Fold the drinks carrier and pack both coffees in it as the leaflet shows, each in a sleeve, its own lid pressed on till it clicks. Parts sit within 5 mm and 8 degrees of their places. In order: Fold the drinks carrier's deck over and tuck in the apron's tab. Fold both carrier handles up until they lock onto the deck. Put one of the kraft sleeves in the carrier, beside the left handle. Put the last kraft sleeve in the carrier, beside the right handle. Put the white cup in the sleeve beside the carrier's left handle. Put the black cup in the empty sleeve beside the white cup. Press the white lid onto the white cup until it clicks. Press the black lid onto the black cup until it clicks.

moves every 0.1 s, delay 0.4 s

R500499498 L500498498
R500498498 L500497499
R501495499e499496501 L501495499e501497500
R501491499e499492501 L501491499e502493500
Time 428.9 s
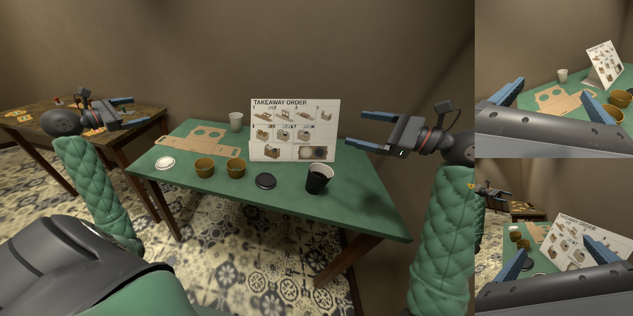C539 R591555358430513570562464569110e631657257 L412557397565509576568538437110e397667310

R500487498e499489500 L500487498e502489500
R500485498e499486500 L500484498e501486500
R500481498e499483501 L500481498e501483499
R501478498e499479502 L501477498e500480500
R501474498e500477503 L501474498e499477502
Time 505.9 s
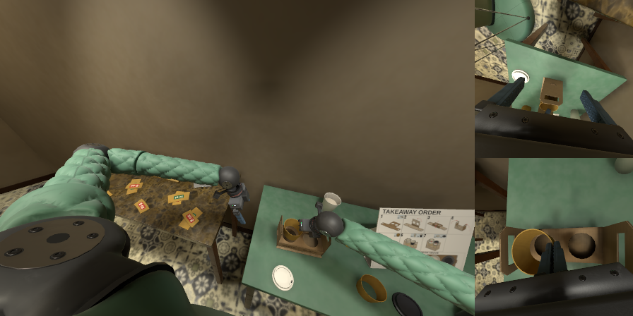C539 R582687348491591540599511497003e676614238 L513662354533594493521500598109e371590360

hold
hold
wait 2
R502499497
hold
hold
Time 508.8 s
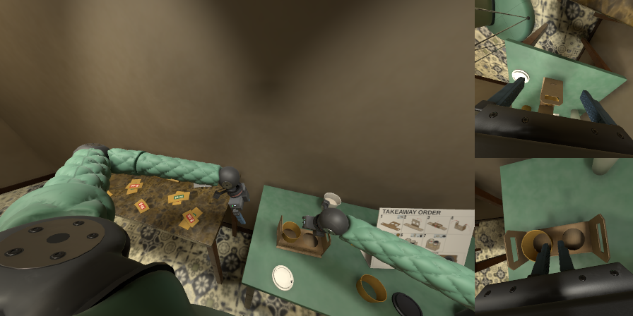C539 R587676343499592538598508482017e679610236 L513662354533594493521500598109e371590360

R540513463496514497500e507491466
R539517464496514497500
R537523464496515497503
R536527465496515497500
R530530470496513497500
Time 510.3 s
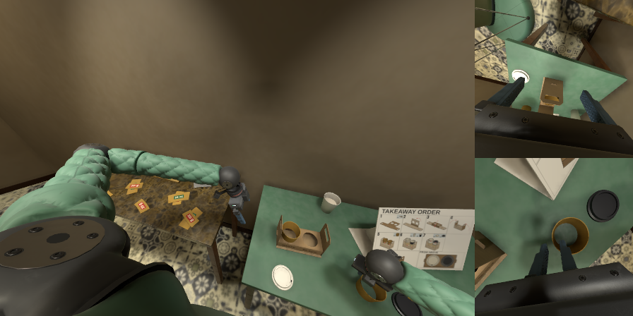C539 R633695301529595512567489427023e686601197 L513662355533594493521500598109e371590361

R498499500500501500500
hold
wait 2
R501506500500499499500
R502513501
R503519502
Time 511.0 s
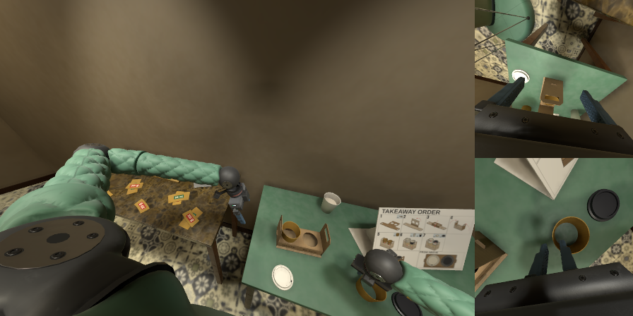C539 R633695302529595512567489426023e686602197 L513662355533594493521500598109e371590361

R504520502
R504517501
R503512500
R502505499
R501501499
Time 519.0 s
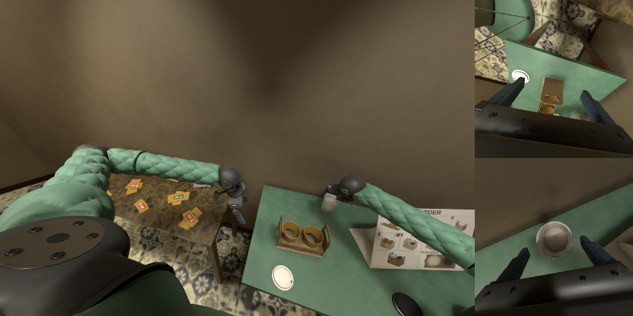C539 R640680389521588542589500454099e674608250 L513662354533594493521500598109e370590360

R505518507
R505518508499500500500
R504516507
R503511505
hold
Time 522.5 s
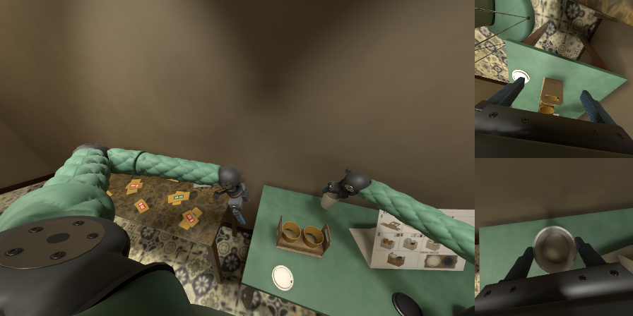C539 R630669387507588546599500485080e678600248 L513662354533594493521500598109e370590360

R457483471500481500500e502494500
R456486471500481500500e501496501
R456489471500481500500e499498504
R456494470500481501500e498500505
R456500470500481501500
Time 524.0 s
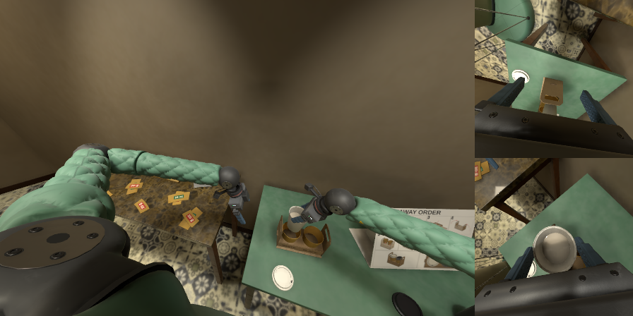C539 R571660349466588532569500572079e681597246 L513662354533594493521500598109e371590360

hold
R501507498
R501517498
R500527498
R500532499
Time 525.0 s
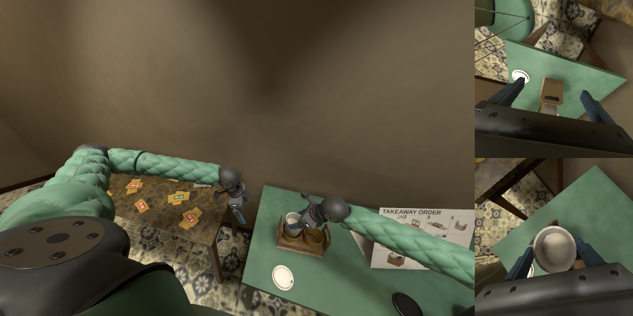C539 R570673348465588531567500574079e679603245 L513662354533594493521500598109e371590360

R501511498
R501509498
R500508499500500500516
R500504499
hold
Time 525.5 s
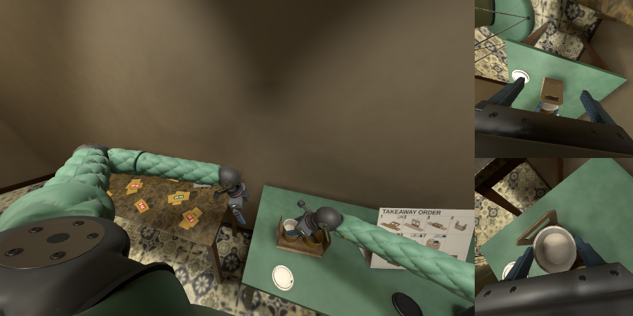C539 R570687348465588531567500574079e676609245 L513662354533594493521500598109e371590360

hold
hold
hold
R501487498500501500500
R504475497500502500500
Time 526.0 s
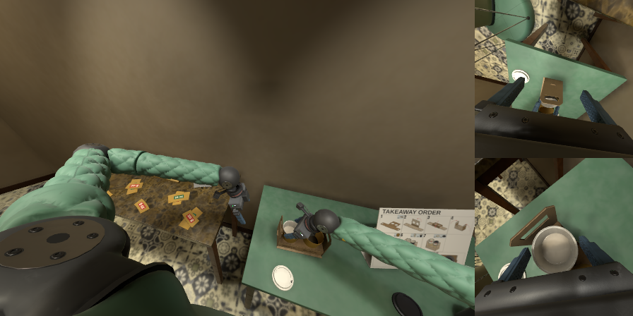C539 R570690349465588531567500574095e675611244 L513662354533594493521500598109e371590360

R514466492500505500500e511482491
R526463485500509500500e516478480
R536465479500511500500
R541472476499511500500
R544478476499511500500
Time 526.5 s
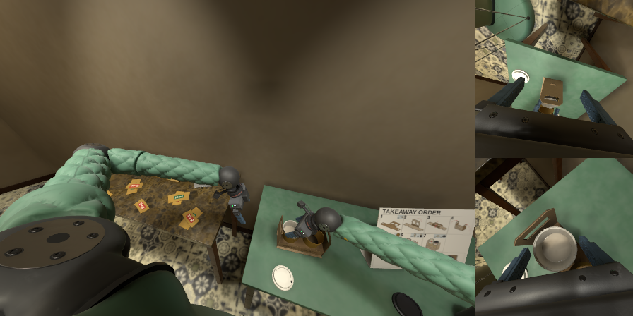C539 R571686348466588532569500573095e677609244 L513662354533594493521500598109e371590360

R546483475499512500500e514479457
R546486474499511500500e512478457
R546488474499511499500e510480457
R547491474499511499500e507482458
R548492473500511500500e505480456
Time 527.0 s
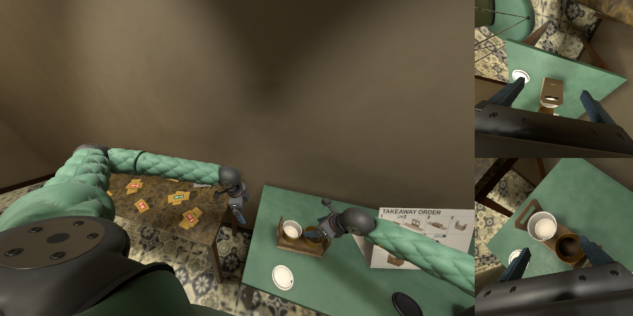C539 R589669339473589537581501559095e686597225 L513662354533594493521500598109e371590361

R549493473500512500500e503480457
R548495472499512500500e501481460
R548496473499511500500e500481461
R549497473499511500503
R547498474499511499500
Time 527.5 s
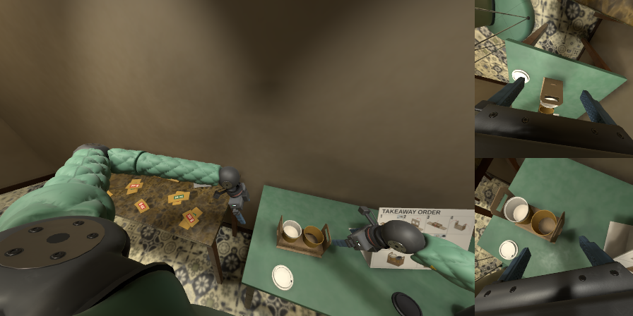C539 R615664325481589541591501540095e691586199 L513662355533594493521500598109e370590361

R547499473499512499500
R547500473500512500500
R547500473500511500500
R548501472499511499500
R547503473499511499500
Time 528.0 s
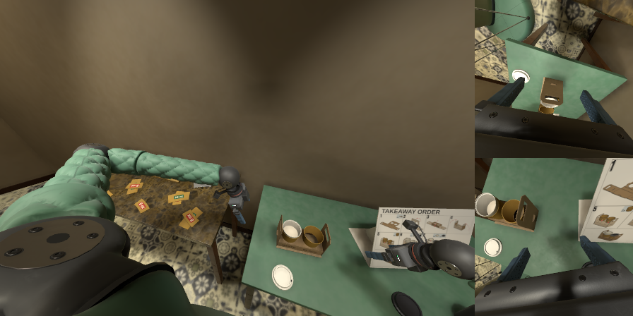C539 R641663312490590542598501520098e691575177 L513662355533594493521500598109e370590361

R546504474499511499500
R547504473499512500500
R546505473500512500500
R547506473500512499500
R547508473499511499500
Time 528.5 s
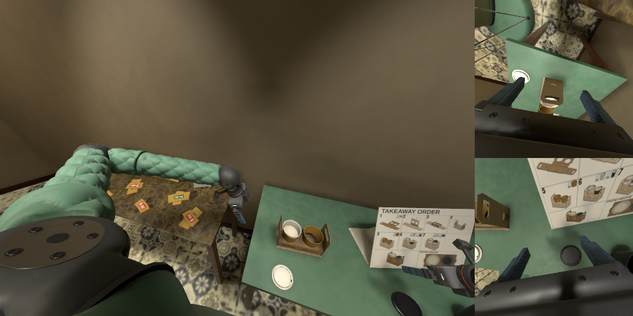C539 R667664298499590543600501499098e687566159 L513662355533594493521500598109e370590362

R546510473499511499500
R545512473499511499500
R545514474499512500500
R542516475499511500500
R537517478500510499500
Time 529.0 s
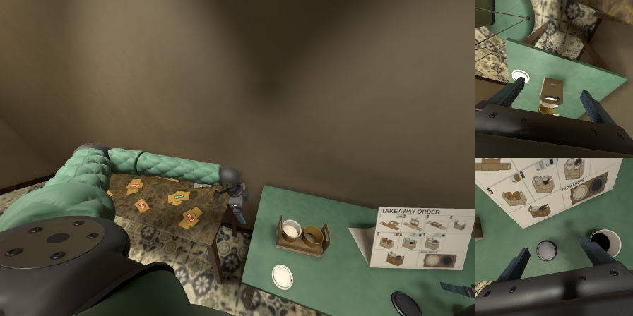C539 R693668284509591541597501478098e683559149 L513662355533594493521500598109e370590362

R527514483500508499500
R516510489500505499500
R507505495
R502501498499501500500
hold
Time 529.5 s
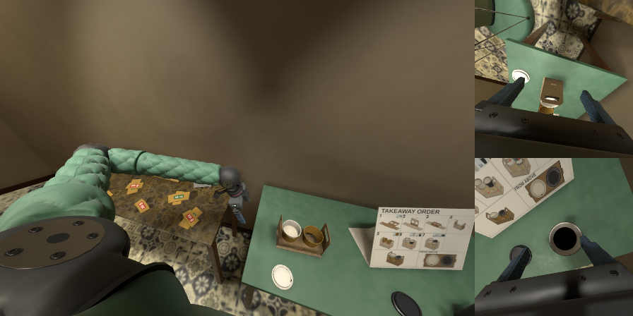C539 R716677271517591537591500459098e682558147 L513662355533594493521500598109e370590362

hold
hold
hold
hold
R497498500
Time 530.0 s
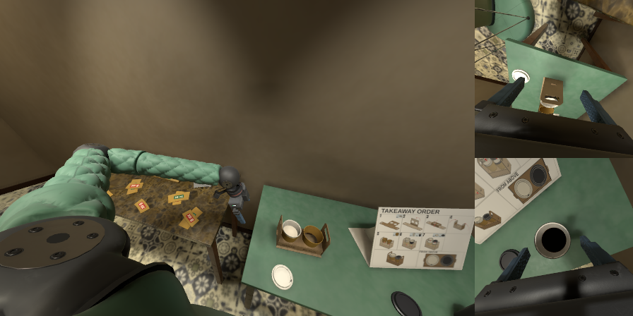C539 R721680268518592535589500454098e682559147 L513662355533594493521500598109e370590362

hold
R497498500
hold
hold
R499499500
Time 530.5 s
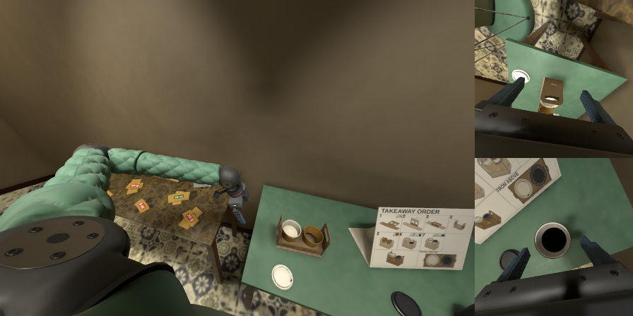C539 R721680268518592535589500454098e682559147 L513662355533594493521500598109e370590362

R499505503501501499500
R499511505
R500517507
R501519508
R501515507
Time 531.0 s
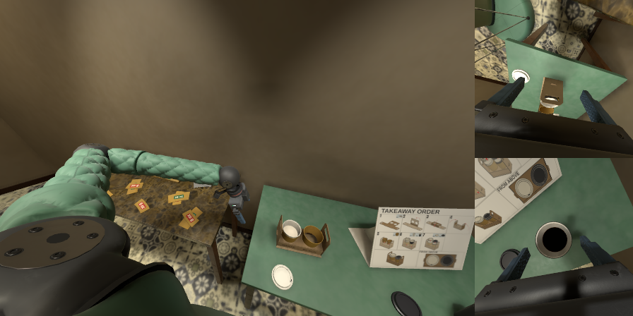C539 R721681268518592535589500454098e682559148 L513662355533594493521500598109e370590362

R500510505e506508515
R500504501e504504511
hold
hold
R499498500500500500494
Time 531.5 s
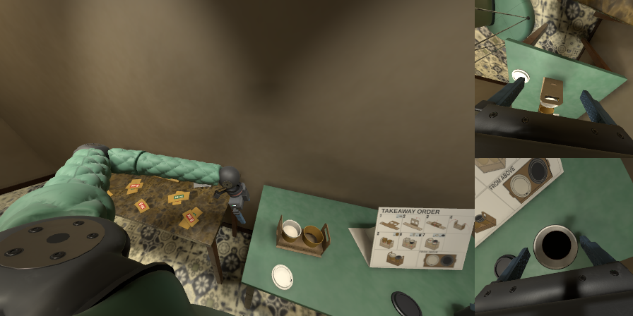C539 R721690272519591536589500453098e684565153 L513662355533594493521500598109e370590362

R499498500
hold
R499498499501500500494
hold
R498498500500500500494
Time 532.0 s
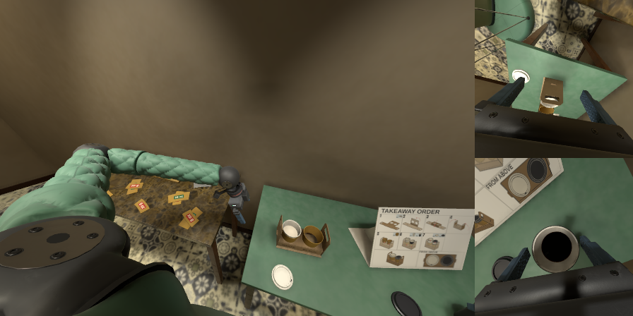C539 R722691273519591536588500453092e685565155 L513662355533594493521500598109e370590362

R498498500
hold
hold
R498498499500500500494
hold
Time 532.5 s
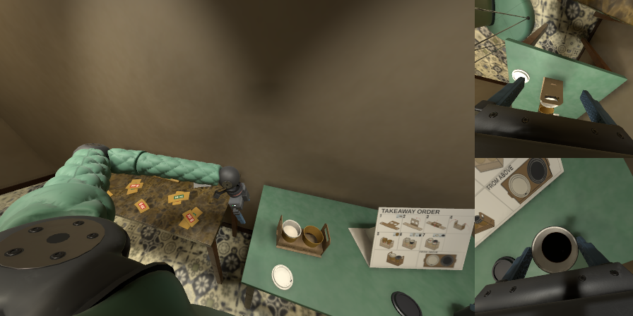C539 R722691273519591537588500453086e685565154 L513662355533594493521500598109e370590362

R499498499500500500494
hold
R498497500500499500504
R494490503500497500500
R488480506500495500500
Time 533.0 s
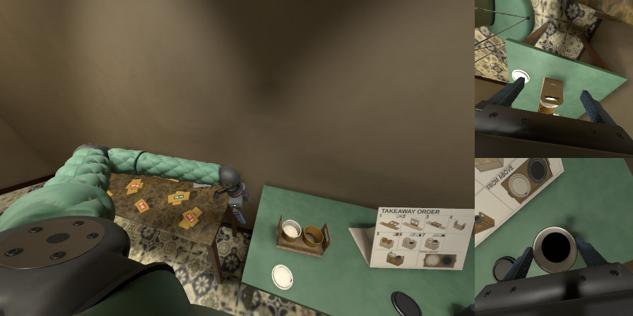C539 R722691273519591537588500453082e685565154 L513662355533594493521500598109e370590362

R480471511500492499504
R472466515500489499500
R464465520500487500500
R460467522500487500500
R459469523501487500504
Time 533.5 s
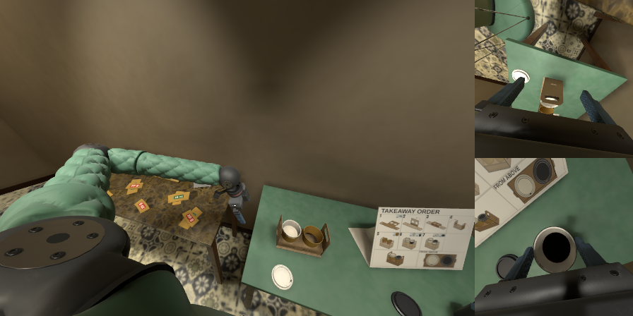C539 R719688274517591537590500457080e684564153 L513662355533594493521500598109e370590362

R457470524501486500500
R457473524500486500500
R455474525500486500500
R454474526500486500500
R454475525500486500500
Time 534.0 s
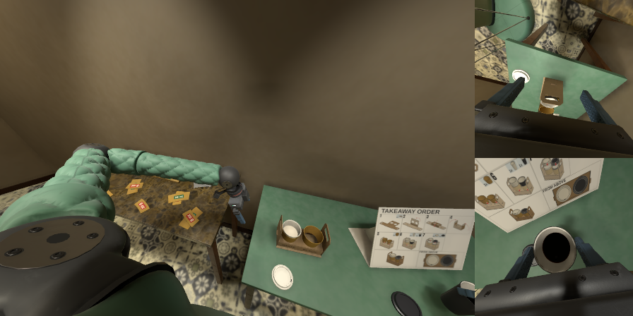C539 R701671285509591540598500479079e684561151 L513662355533594493521500598109e370590362

R453476526500485500500
R454479525500486501500
R453479525501486501500e508511530
R453480525501486500500e509509532
R453481526500486500500
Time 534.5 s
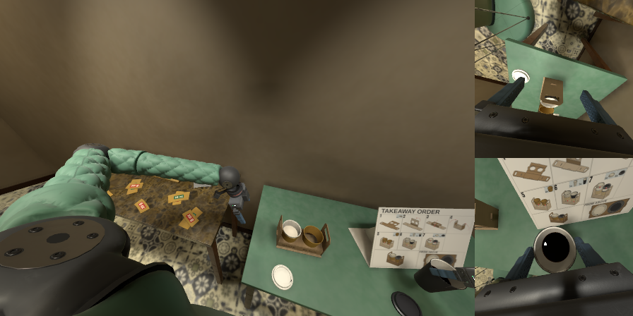C539 R678658298499591541600499505079e686563157 L513662355533594493521500598109e370590362

R452483526500486500500
R451484526500486500500
R452486526501487500500
R451488526501486500500
R451490526500486500500e504513552
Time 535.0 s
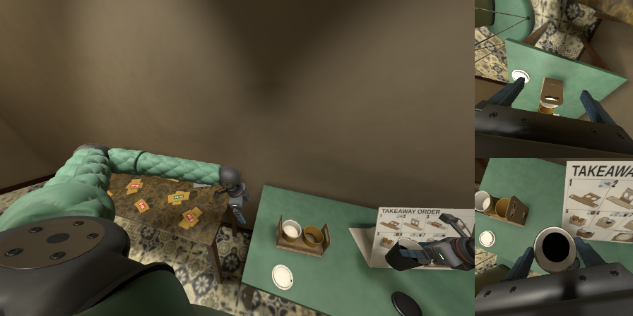C539 R654648311488591539595500530079e690567171 L513662355533594493521500598109e370590362

R450492526500486500500e502513555
R451496527500486500500e499515557
R451502526500486501500e497517555
R452507525500487501500e494518556
R456516523501487500500e491520553
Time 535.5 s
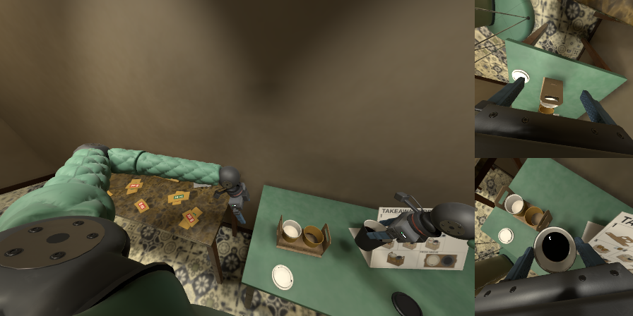C539 R628642325478591535584500554079e693575192 L513662355533594493521500598109e370590361

R461523520501486500500
R472529513500488500500
R482532507500490500500
R492525502501493500500
R498515498501496500500
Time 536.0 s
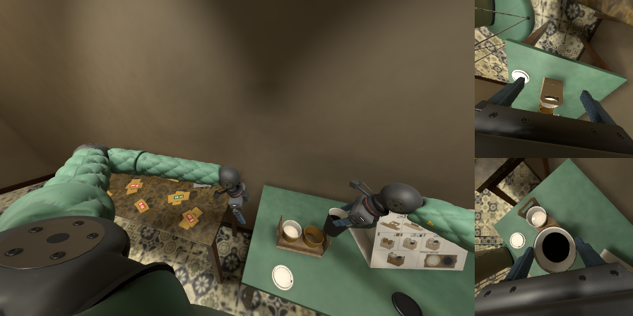C539 R603646339470591528568500573079e691583220 L513662354533594493521500598109e370590361

R500507498500498500500
R500503498
R500500499500499500500
hold
hold
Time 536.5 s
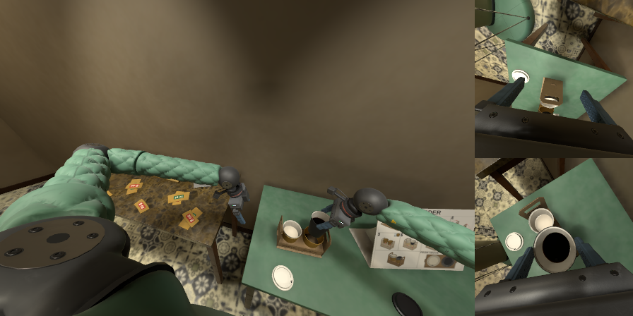C539 R594660343466591523555500583079e687592229 L513662354533594493521500598109e370590360

hold
hold
hold
R501499497
R502499497
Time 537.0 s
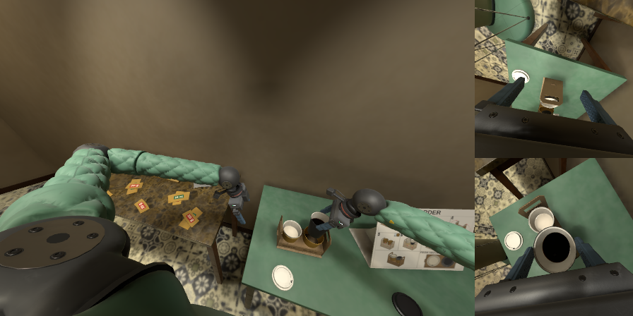C539 R594661343465591522554500584079e687592230 L513662354533594493521500598109e370590360

hold
hold
hold
R500507498
R500517498
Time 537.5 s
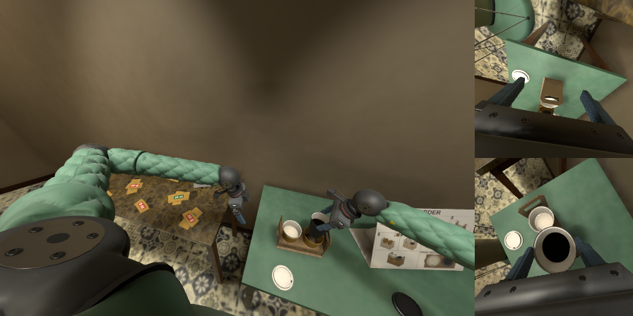C539 R595662343465591522554500584079e687592229 L513662354533594493521500598109e370590360

R500527498e495511506
R501532499e494513507
R501535498e493516506
R500532497e493516505
R500525498e494513505
